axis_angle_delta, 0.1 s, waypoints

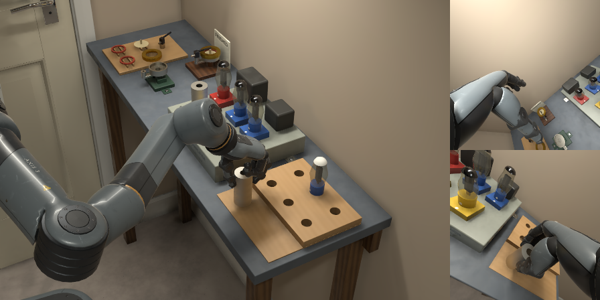R 560 -235 51, -1 1 -100, 99 10 -1, 30, tips 16 23 123, 26 69 125, 6 70 124, -13 40 59. L 576 230 398, 0 0 -100, -100 0 0, 96, tips 17 13 122, 29 -106 123, 6 -107 125, -18 -107 121. Camera 171 -1111 898, 29 72 -63, 93 -37 0

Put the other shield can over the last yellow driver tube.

right position: 0.0 0.0 1.9; rotation: -0.49 -0.86 0.14 0.1; gripper: 1.6; thumb: 0.3 2.5 -0.7; index: -0.1 -1.4 -0.3; middle: 0.0 -1.2 -0.3; ring: 0.0 0.1 -0.2
left position: 0.0 0.0 0.0
